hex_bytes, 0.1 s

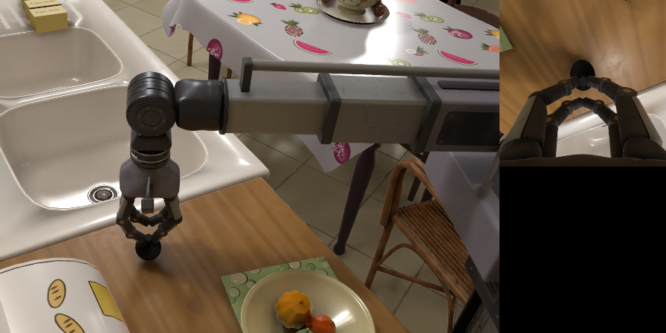R -86 705 706, 0 100 0, -99 0 -11, 7, tips 19 -11 145, 18 12 145, -18 5 143, -18 -5 143. Camera 1637, 7 62 78, 99 -12 0

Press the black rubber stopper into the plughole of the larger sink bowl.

8007FE7AA800800800FFF8007F280E800800800800800800800800800
